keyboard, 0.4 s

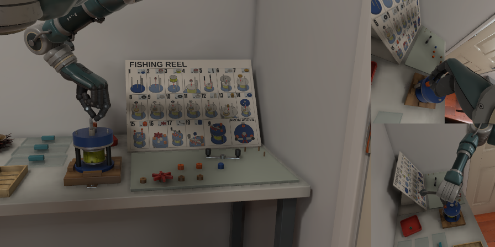R -234 214 891, 0 100 1, 100 0 -6, 0, tips 15 44 119, 21 57 125, 4 56 125, -10 40 66, -21 40 59. Base. Camera 361, 0 26 97, 100 -1 0

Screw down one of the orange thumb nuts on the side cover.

> a1 f1 s1 q51
